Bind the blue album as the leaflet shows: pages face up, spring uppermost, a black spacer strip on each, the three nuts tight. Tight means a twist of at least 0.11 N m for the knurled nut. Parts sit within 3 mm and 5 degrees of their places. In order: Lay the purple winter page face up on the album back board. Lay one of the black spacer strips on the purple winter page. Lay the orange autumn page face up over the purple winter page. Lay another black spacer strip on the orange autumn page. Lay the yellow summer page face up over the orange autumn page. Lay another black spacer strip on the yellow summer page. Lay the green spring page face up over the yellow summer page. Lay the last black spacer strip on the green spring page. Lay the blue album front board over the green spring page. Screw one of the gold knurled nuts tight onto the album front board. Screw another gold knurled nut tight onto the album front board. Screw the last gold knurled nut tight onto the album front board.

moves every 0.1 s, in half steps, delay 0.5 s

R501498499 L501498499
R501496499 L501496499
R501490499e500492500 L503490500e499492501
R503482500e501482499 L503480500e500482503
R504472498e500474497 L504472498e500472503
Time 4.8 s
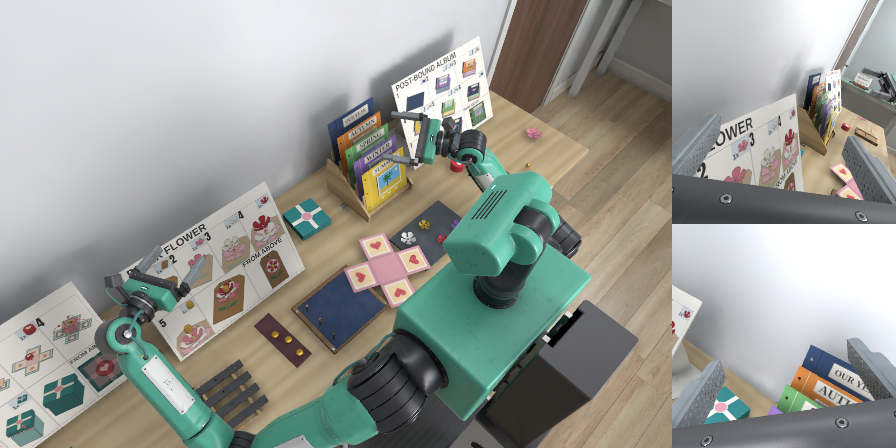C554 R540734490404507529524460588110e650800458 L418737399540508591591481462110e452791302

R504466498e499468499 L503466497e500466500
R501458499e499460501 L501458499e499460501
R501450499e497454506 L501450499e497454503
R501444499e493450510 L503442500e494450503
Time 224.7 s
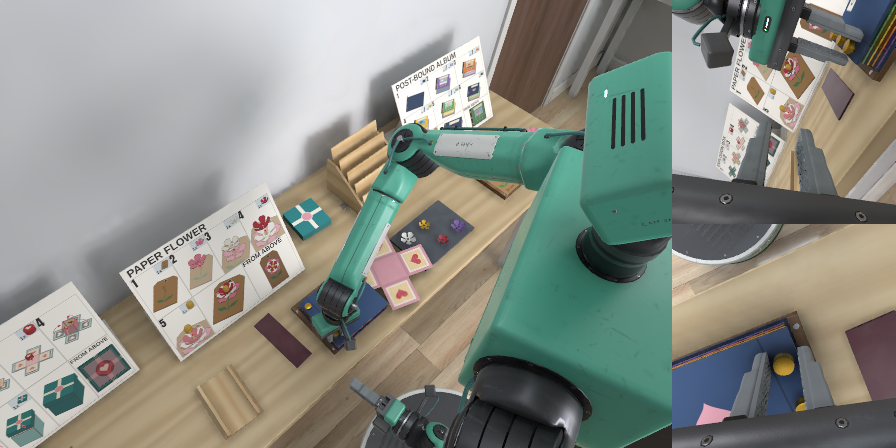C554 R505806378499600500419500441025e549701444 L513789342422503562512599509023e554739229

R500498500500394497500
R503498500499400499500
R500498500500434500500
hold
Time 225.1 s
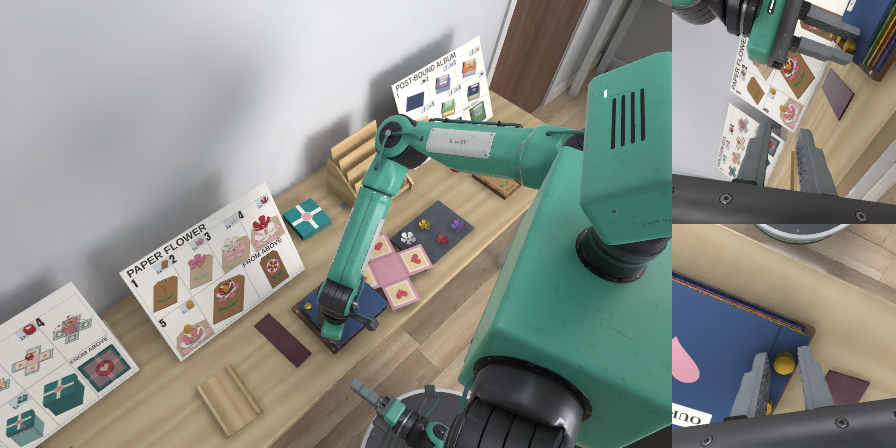C554 R505806378499600500485500401025e542693442 L513789342422503562512599509023e554739229

hold
hold
R503498500500500500475
R503496497500508500500
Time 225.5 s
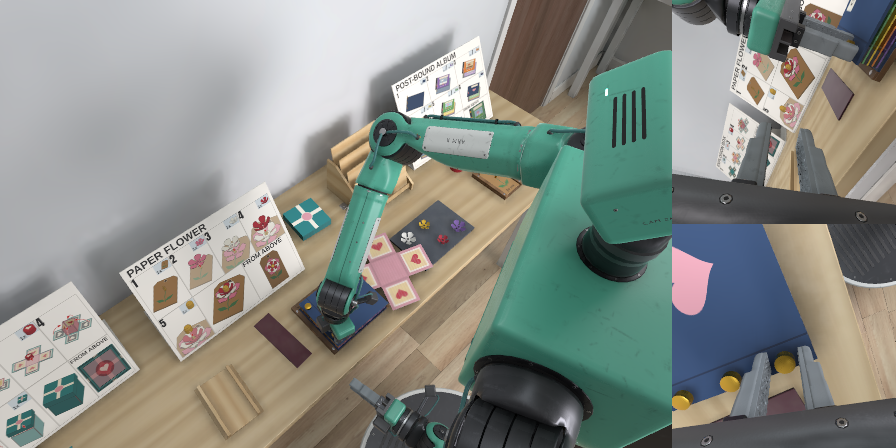C554 R505806378500600500554500416025e538688440 L513789342422503562512599509023e554739229

R503498497499546501500
R503498497500588503500
R501498499500610503500
R501498499499616501500
R501498499499618501500
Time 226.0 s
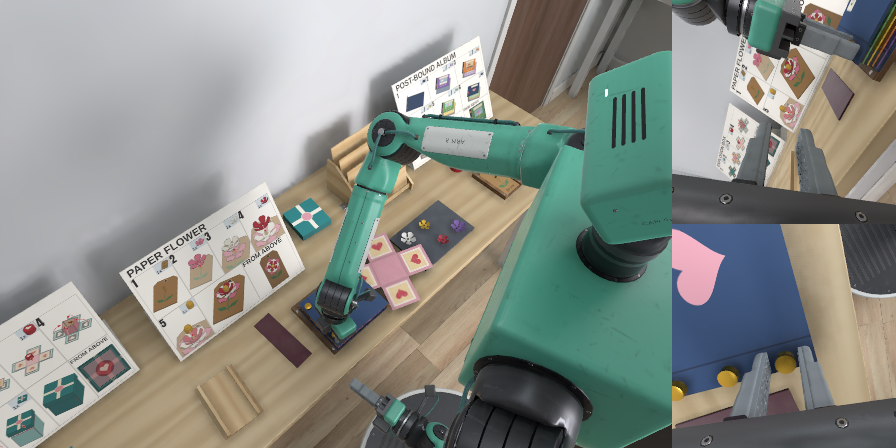C554 R504806378500600500558500418018e537688439 L513788342422503562512599509023e554739229

R501498499499616501500
R501498499499616501500
R501498499500616503500
R503498497500616503500
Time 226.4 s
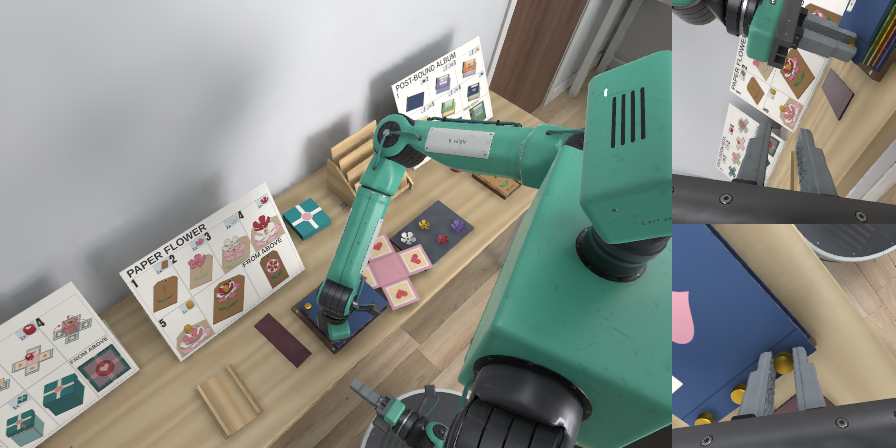C554 R505806378499600500509500400017e541692442 L513788342422503562512599509023e554739229

R503498497500616503500
R503498497500616503500
R501498499500616503500
R501498499500616503500
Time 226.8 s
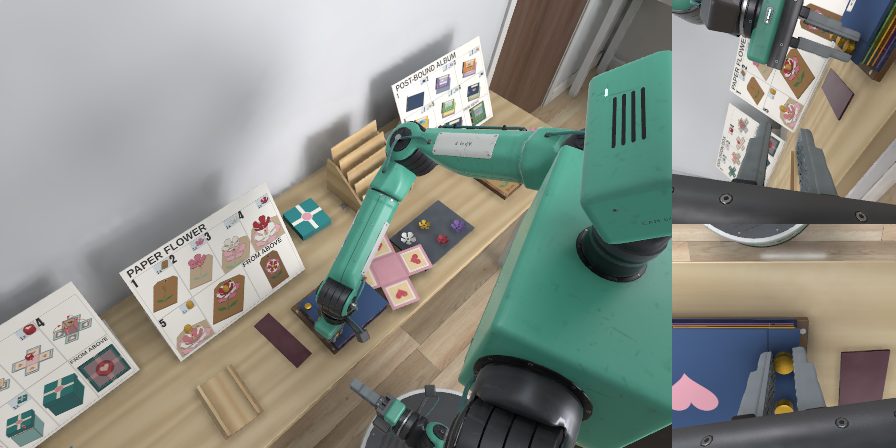C554 R504806378500600500432500427017e549701443 L513789342422503562512599509023e554739229

R501498499500616503500
R501500499500616503500
R501500499500616503500
R503500497500616503500
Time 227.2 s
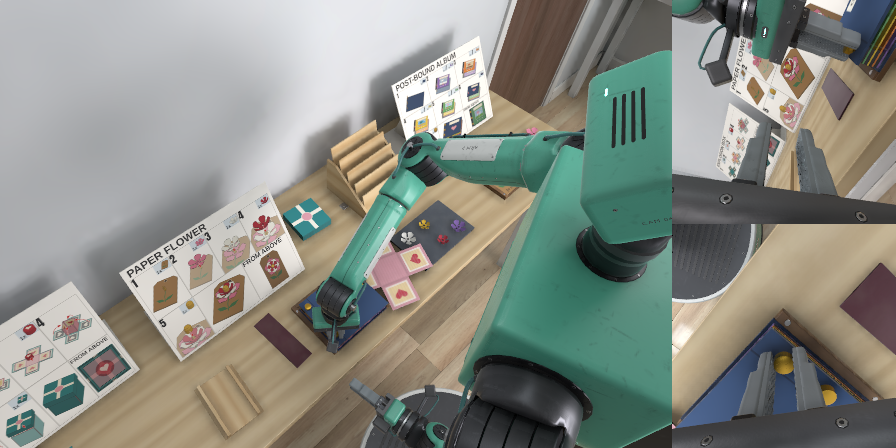C554 R505806378500600501400500501017e557709443 L513789342422503562512599509023e554739229

R503500497500616503500
R503500497500616503500
R503500497499616501500
R501500496499616501500
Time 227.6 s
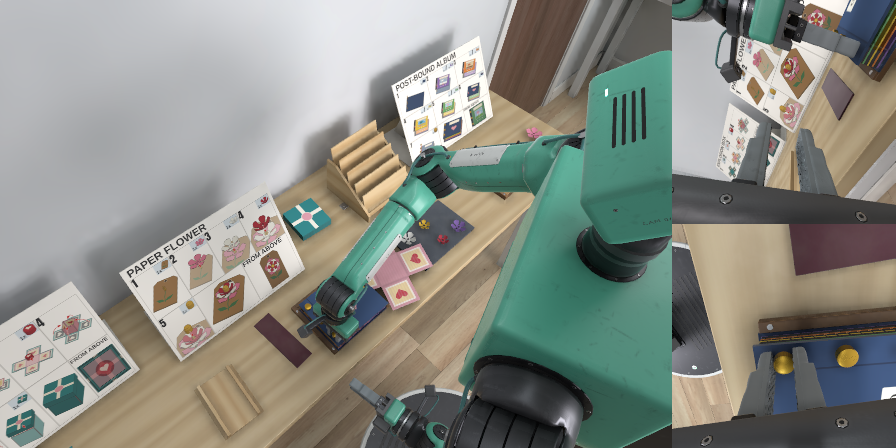C554 R504806378500600500434500575017e565718441 L513788342422503562512599509023e554739229

R501500496499616501500
R501500496500616503500
R501500496500614503500
R501500496499616501500e523526467
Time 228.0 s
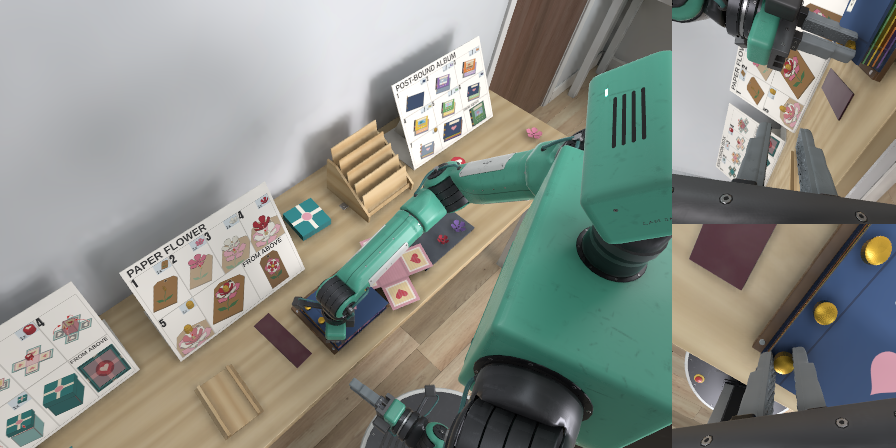C554 R504806378500600500513500599017e573726436 L513789342422503562512599509023e554739229

R501500496499610501510e511514483
R501500496499570501508
R501500496499520501500
R501498499500462500500
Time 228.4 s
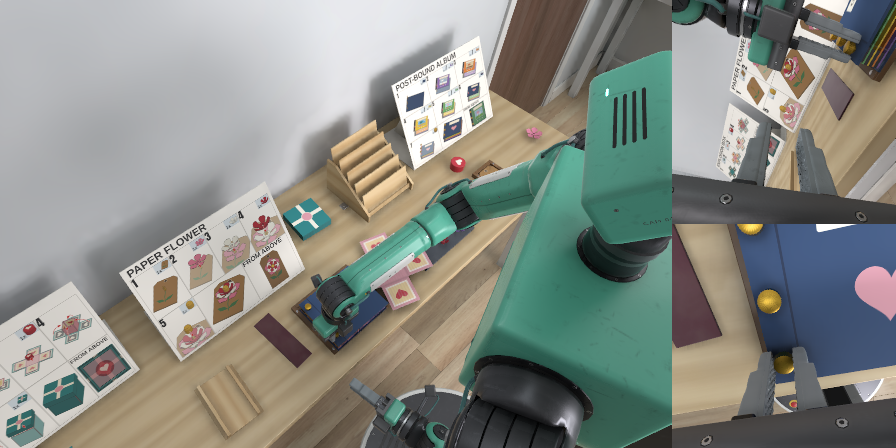C554 R505806378500600500582500557017e581734429 L513789342422503562512599509023e554739229

R501496501500418500500
R501498501500396500500
R501498501500392500500
R503500500501392499500
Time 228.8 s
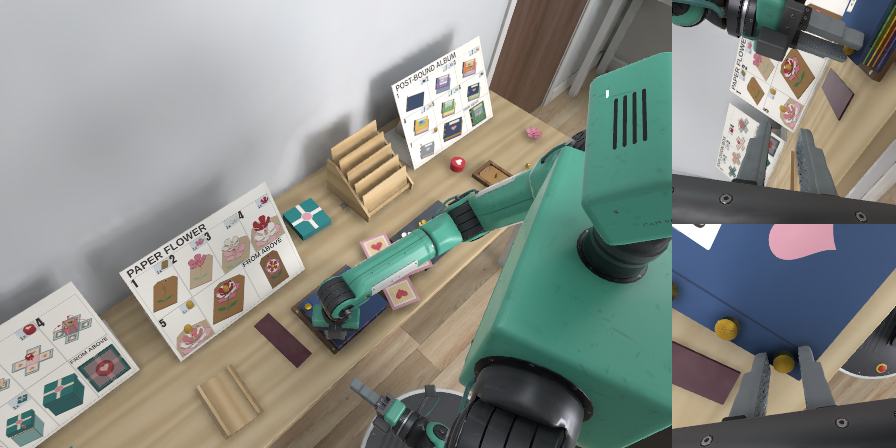C554 R505806378500600500599500490025e585738424 L513789342422503562512599509023e554739229

R501498499500392497500e459460535
R501498499499392499500
R501498501499394499500
R504498501500394500500
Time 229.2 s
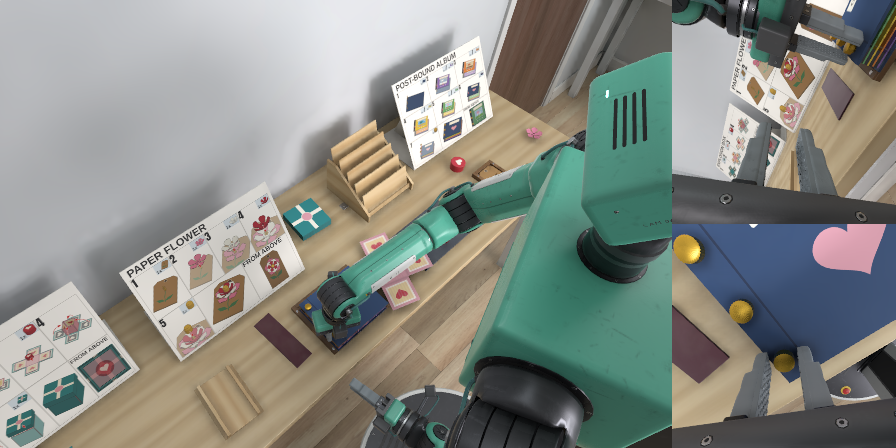C554 R504806378499600500593501536025e581734430 L513789342422503562512599509023e554739229

R501498501500392500500
R501498501501390499500
R500498500500392497500
R501498499499394499500
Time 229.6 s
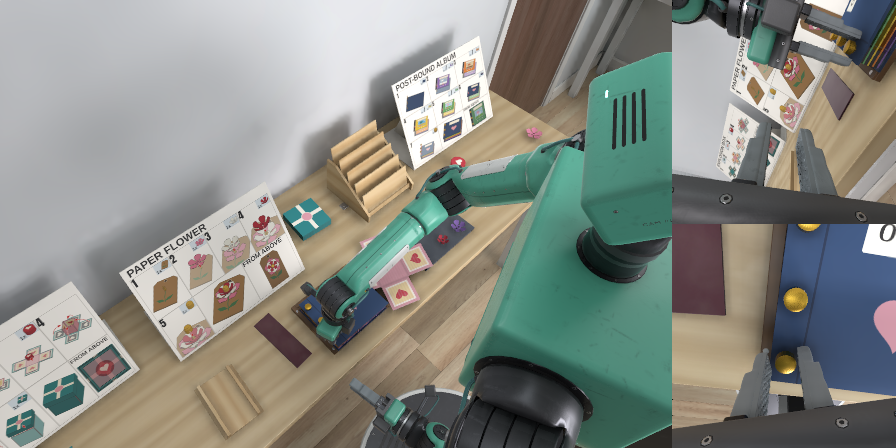C554 R504806378500600500541500591025e573726437 L513789342422503562512599509023e554739229

R501498499499394499500
R503498500500392500500e459458508
R501496501501390499500
R500496500500392497500
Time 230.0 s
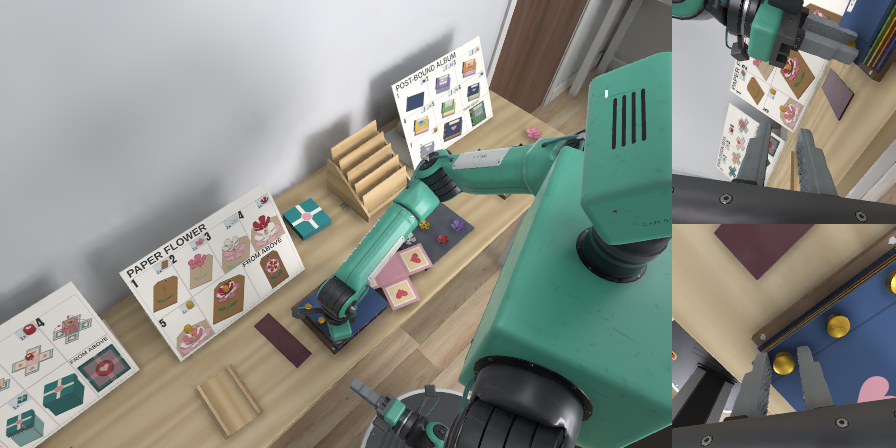C554 R505806378499600500474500597025e566718441 L513788342422503562512599509023e554739229

R501498499500392497500
R500498500499392499500
R501498499500392500500
R501498501500392500500
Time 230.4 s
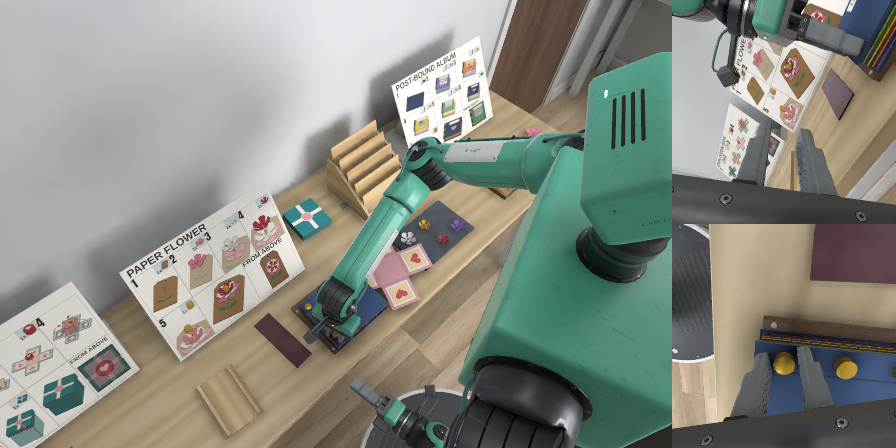C554 R505806378500600500414500551025e558710443 L513789342422503562512599509023e554739229

R503498500501392499500
R501498499500394497500
R501498499500392497500
R501498501501392499500e476474491
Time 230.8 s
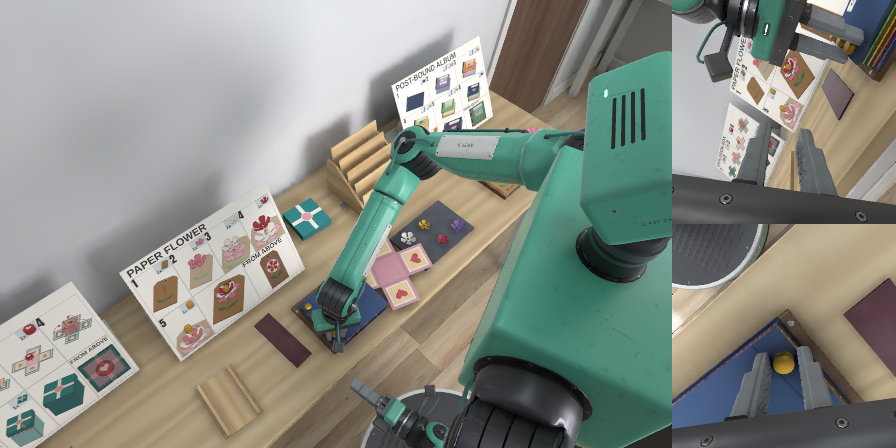C554 R504806378500600500406500467025e550702444 L513789342422503562512599509023e554739229

R503498500500392500500e484482493
R503498500499392499500
R501498501500400497500
R500498500501434499500
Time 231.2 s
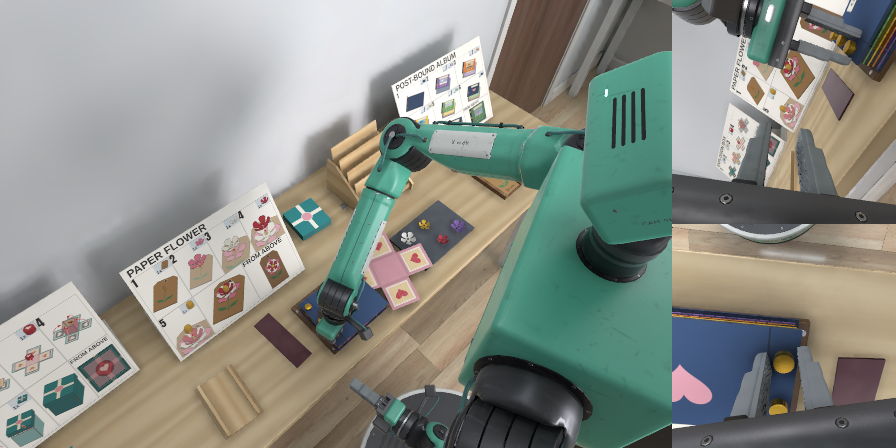C554 R505806378499600500448500415025e543695442 L513788342422503562512599509023e554739229

R501498499
hold
hold
R503498500500500500475
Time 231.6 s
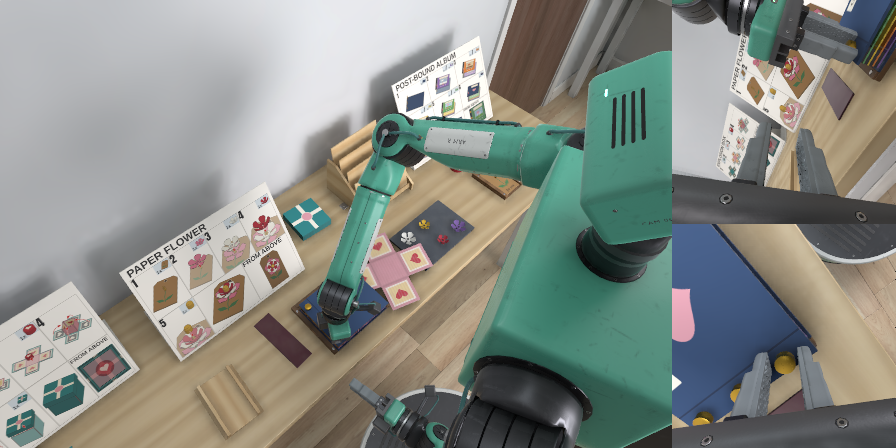C554 R505806378499600500522500403025e539690440 L513789342422503562512599509023e554739229

R504498498500508500500
R503498497499546501500
R503500497500590503500
R503500500500612503500
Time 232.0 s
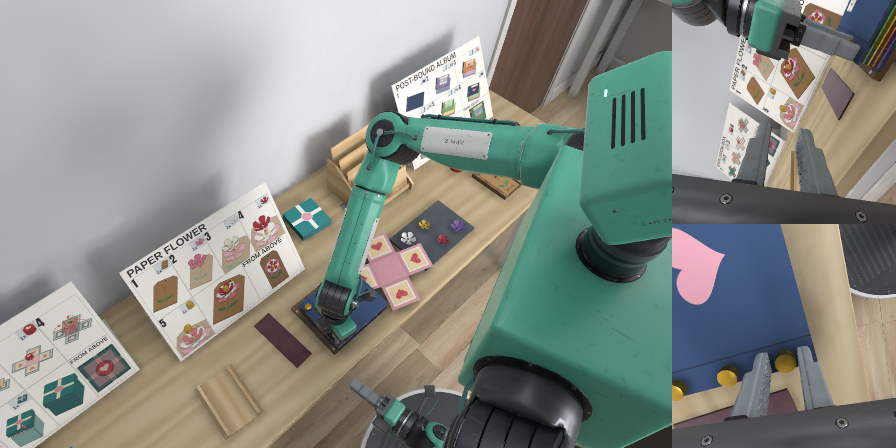C554 R504806378500600500558500418025e536687439 L513789342422503562512599509023e554739229

R503500500499616501500
R501500499499618501500
R503500497499618501500
R503500497499616501500
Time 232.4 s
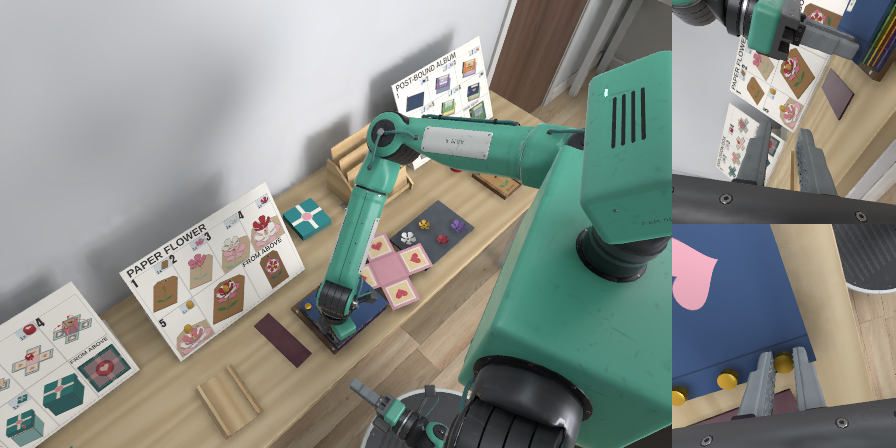C554 R505806378500600500547500412017e537688440 L513789342422503562512599509023e554739229

R503500497499616501500
R503500497499616501500
R503500497500616503500
R503500497500616503500
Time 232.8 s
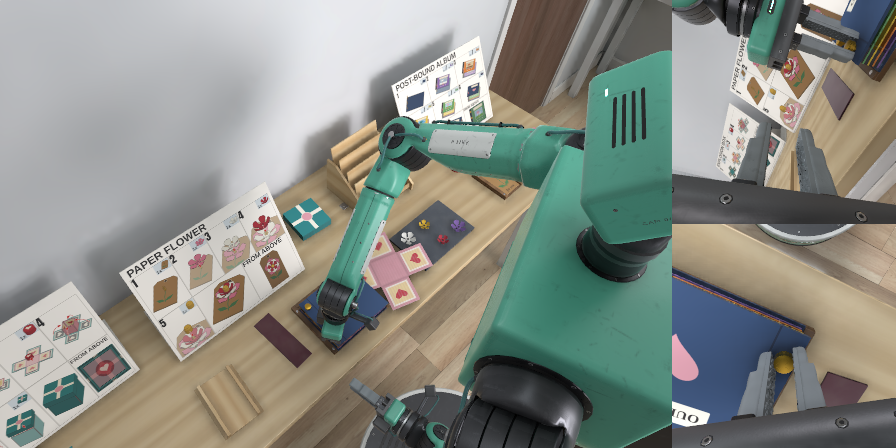C554 R505806378500600500468500405017e545696443 L513788342422503562512599509023e554739229

R503500497499616501500
R503500497499616501500
R503500497500616503500
R503500497500616503500
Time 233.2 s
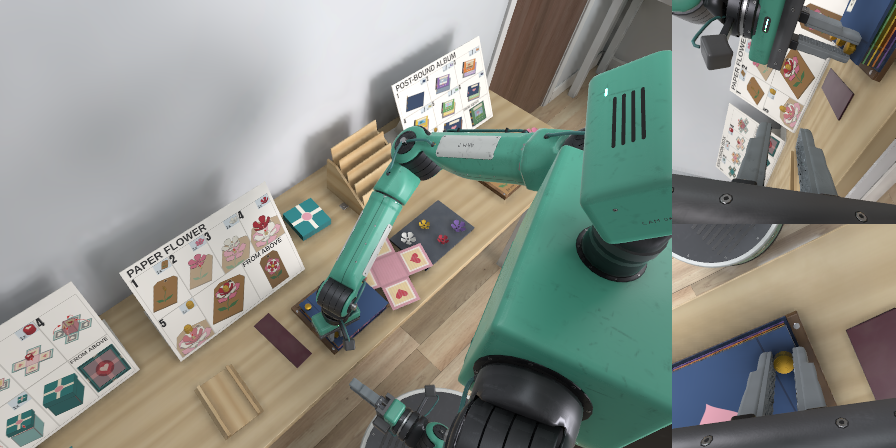C554 R505806378500600500408500461017e552704444 L513789342422503562512599509023e554739229

R503500497500616503500
R503500497500614503500
R501500496499616501500
R501500496499616501500
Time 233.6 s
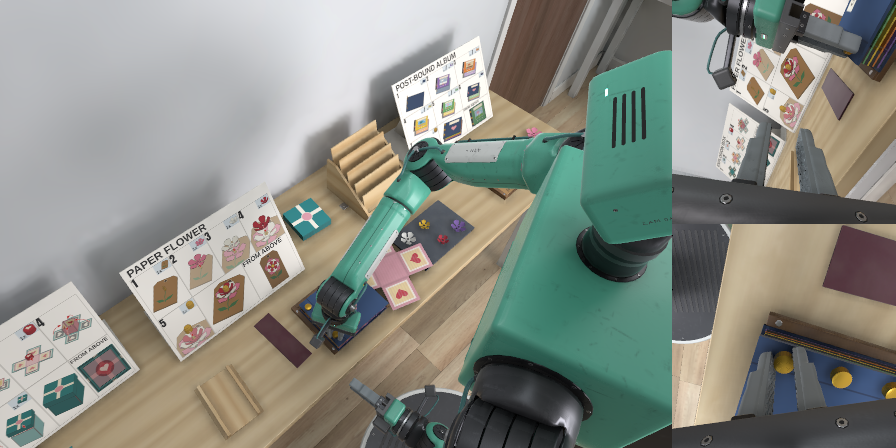C554 R505806378500600500409500543017e561713443 L513789342422503562512599509023e554739229

R501500496499616501500
R501500496500616503500
R501500496500616503500
R501500496499616501500
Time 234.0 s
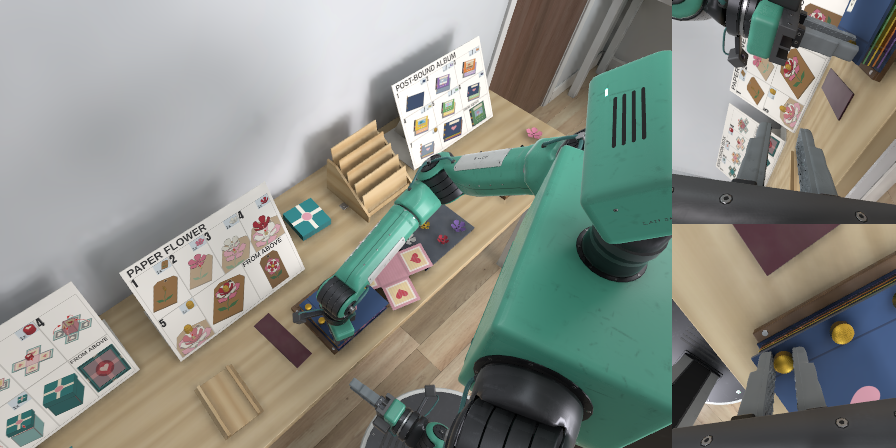C554 R505806378500600500471500596017e569721439 L513789342422503562512599509023e554739229

R501500496499616501500
R501500496499618501500e526530461
R501502496499608501510e511514480
R501500496499570501508
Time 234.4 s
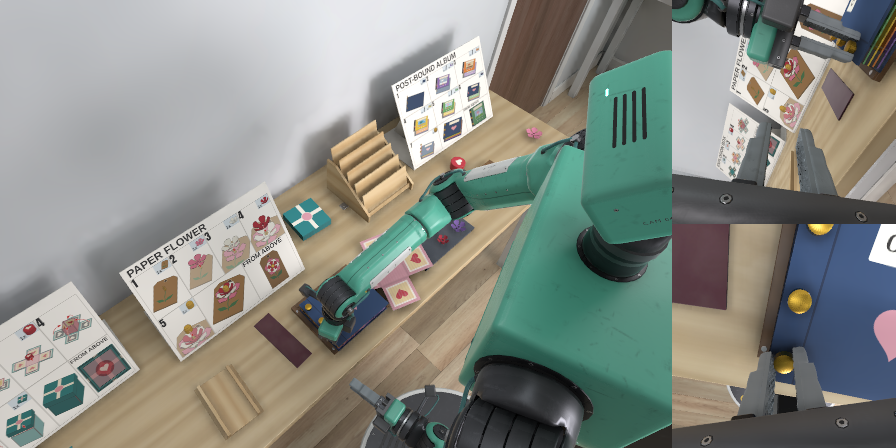C554 R505806378500600500552500586017e577730433 L513789342422503562512599509023e554739229

R500500497500520500500
R501498499500462500500
R500498500500416500500
R501498501500396500500e463464548
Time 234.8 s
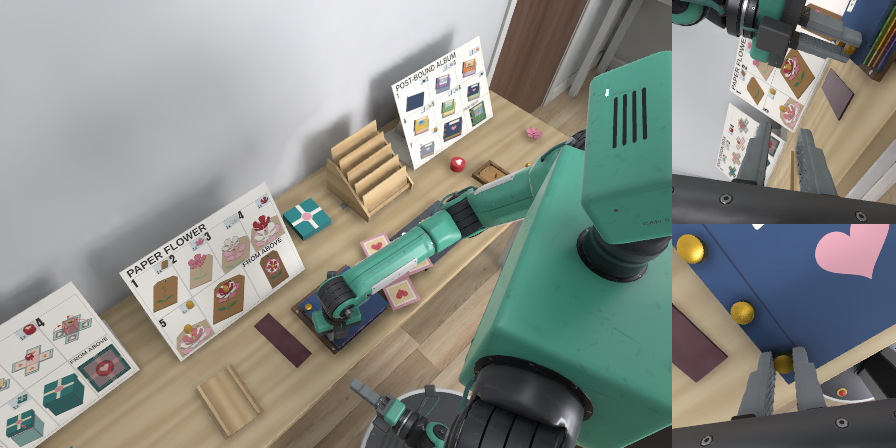C554 R505806378500600500598500519017e584737425 L513788342422503562512599509023e554739229

R501498501500394500500
R501498501500394500500
R501498499500392497500
R503498500500392497500
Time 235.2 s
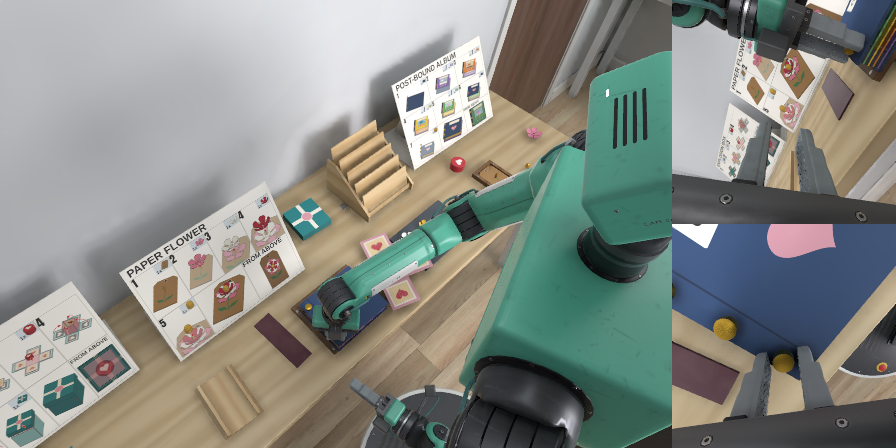C554 R505807377500600500600500499025e584737425 L513789342422503562512599509023e554739229

R503498500499392499500
R501498501500392500500
R501498501500392500500
R501498499499394499500
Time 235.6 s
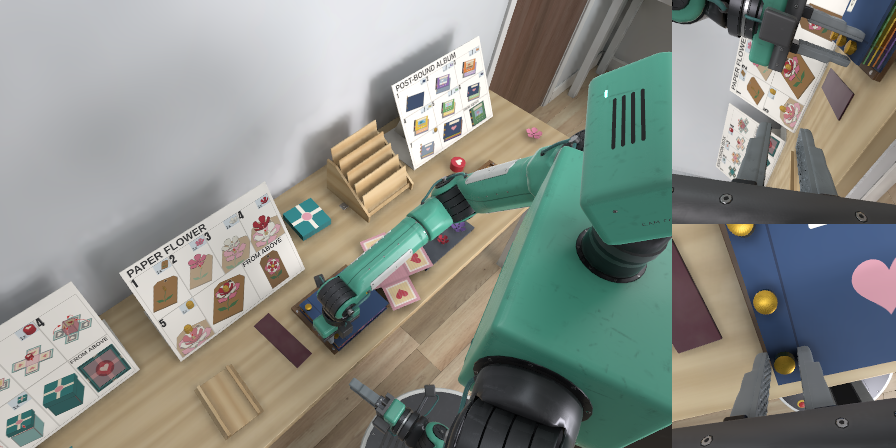C554 R505807378499600500579500561025e576729434 L513789342422503562512599509023e554739229

R501498499500392497500
R500498500501392499500
R501498501500392500500
R503498500499392499500e461456510
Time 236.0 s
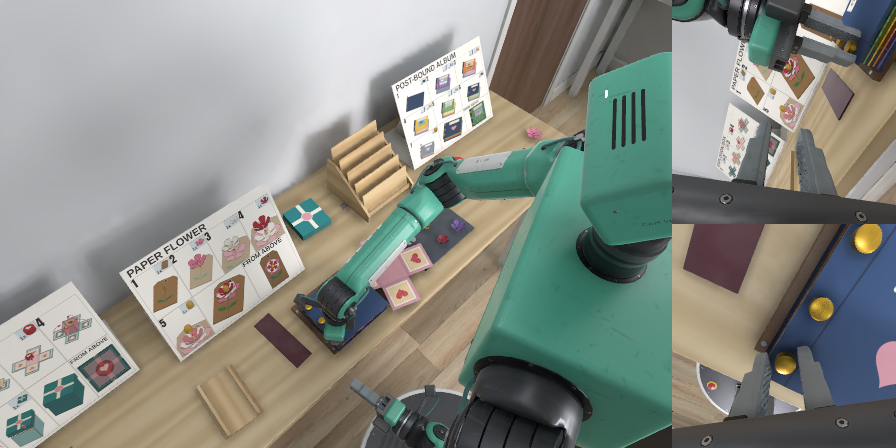C554 R505807378499600500503500600025e569722439 L513789342422503562512599509023e554739229

R503496500499392499500
R500496500500394497500
R500498500501394499500
R500498500500392500500
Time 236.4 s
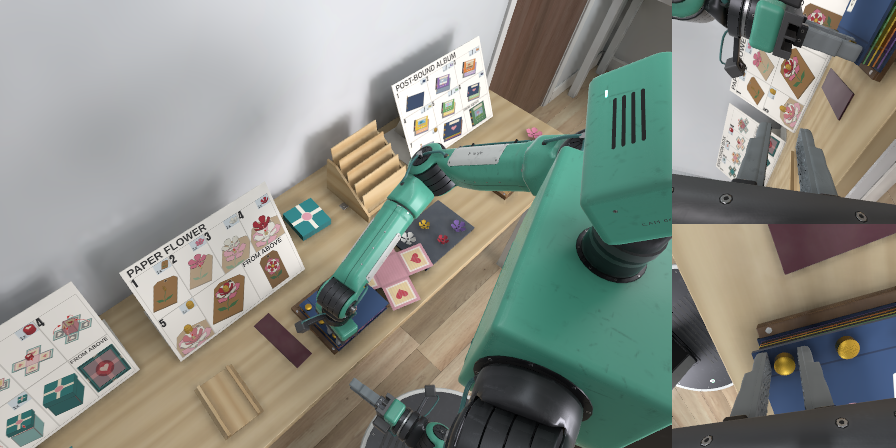C554 R505807377500600501433499574025e561714442 L513789342422503562512599509023e554739229

R501498499499390499500
R503498500500392497500
R501498501501392499500
R501498499501392499500
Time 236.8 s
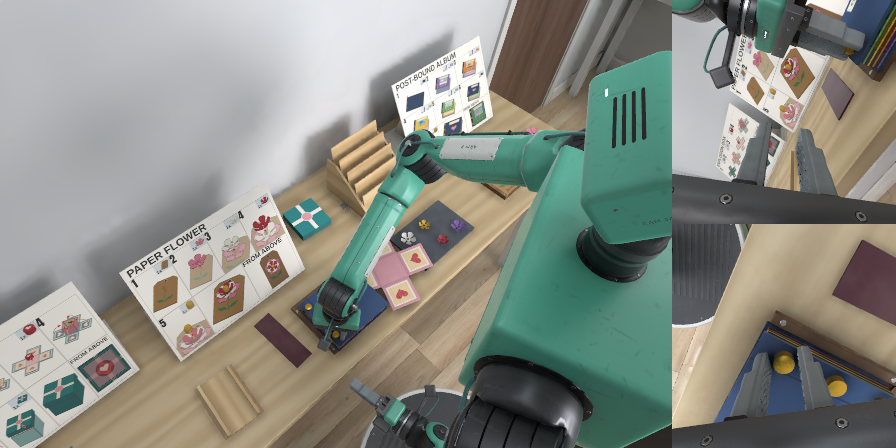C554 R505807378500600500400500505025e554706444 L513789342422503562512599509023e554739229

R501498499500392500500
R500498500499392499500e479476494
R501498501500392497500e490490496
R503498500501392499500e499500499
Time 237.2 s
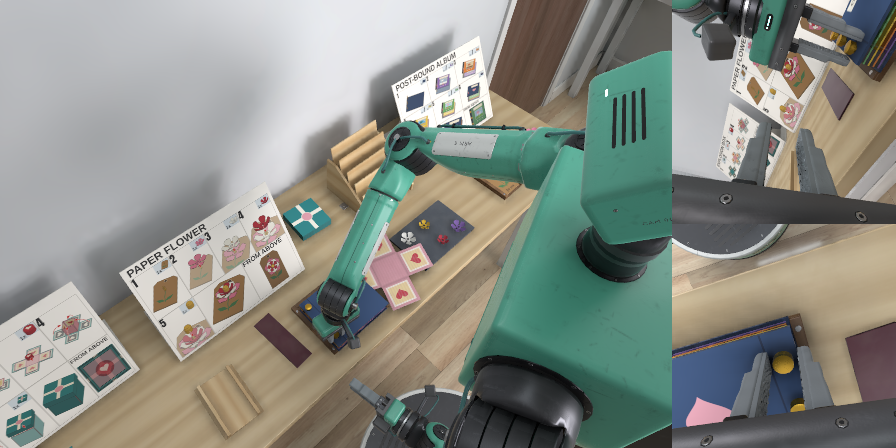C554 R505807378500600500425500434025e547698443 L513788342422503562512599509023e554739229

R503498500501398499500
R503500500500434500500
R500498500500474500500
hold
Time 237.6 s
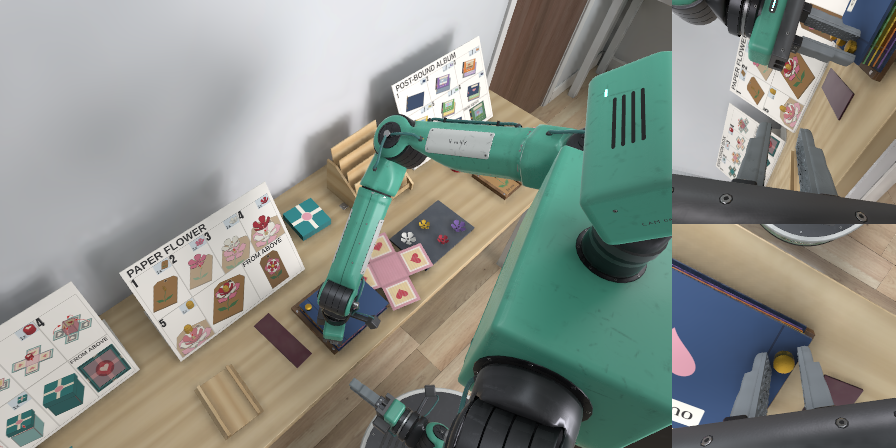C554 R505807377499600500484500401025e540692441 L513789342422503562512599509023e554739229

hold
R504498498500500500475
R504498498500508500500
R504498498500548500500
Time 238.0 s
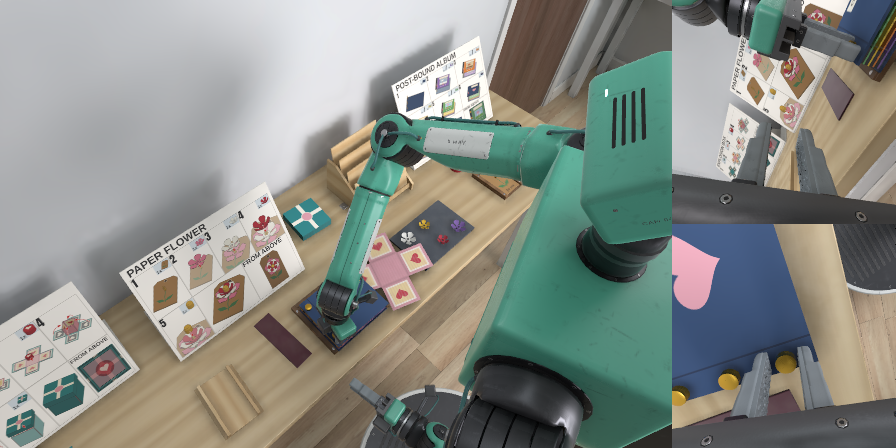C554 R505807377499600500556500417025e539690440 L513788342422503562512599509023e554739229

R504498498500590503500
R504498498500612503500
R503498497499614501500
R501498499499616501500
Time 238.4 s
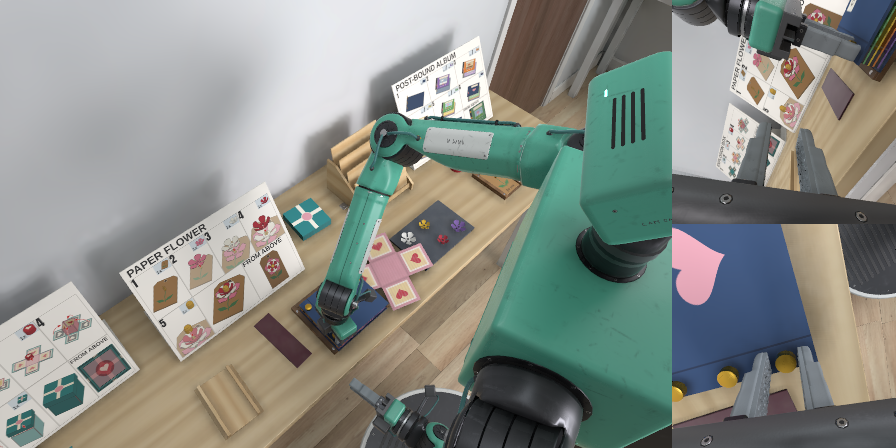C554 R505806377500600500558500418019e538690440 L513789342422503562512599509023e554739229

R501498499499618501500
R501498499499616501500
R501500499499614501500
R501500499500616503500
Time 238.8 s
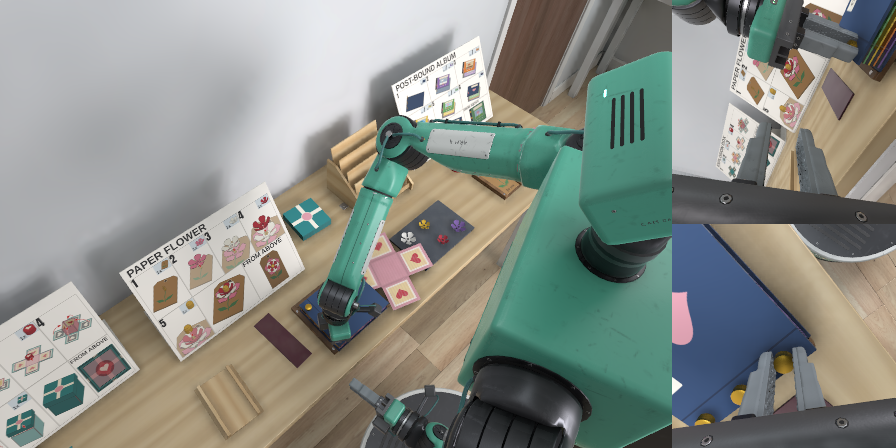C554 R505806377499600500509500400017e543695442 L513789342422503562512599509023e554739229

R503500497500618503500
R503500497500616503500
R503500497499616501500
R503500497499616501500
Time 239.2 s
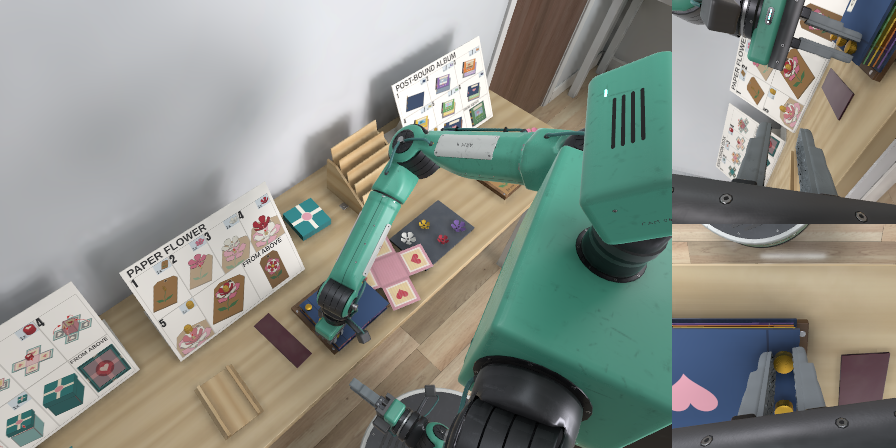C554 R505806377500600500432500427017e551703444 L513789342422503562512599509023e554739229

R503500497499616501500
R503500497500614503500
R501500496500616503500
R501500496499616501500
